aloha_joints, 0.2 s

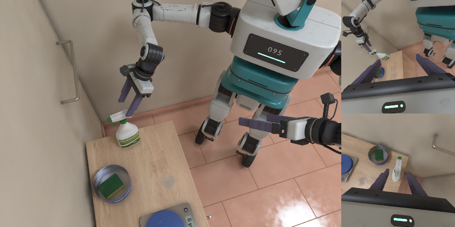R joints 84 73 -75 115 -116 91 73, 498 -422 301, 42 -28 -86, -56 -83 0, 65. L joints 71 36 -42 101 116 -92 109, 396 39 424, -22 -73 -65, -70 58 -42, 128. Torso joints 384. Camera 865 -33 1089, -46 -24 -86, -47 88 1
[1.241, 0.622, -0.728, 1.766, 2.025, -1.600, 1.896, 1.00, 1.472, 1.281, -1.304, 2.015, -2.031, 1.593, 1.273, 0.51, 0.384]

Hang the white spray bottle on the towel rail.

[1.241, 0.622, -0.728, 1.766, 2.025, -1.600, 1.896, 1.00, 1.442, 1.279, -1.317, 1.997, -2.057, 1.555, 1.273, 0.45, 0.384]
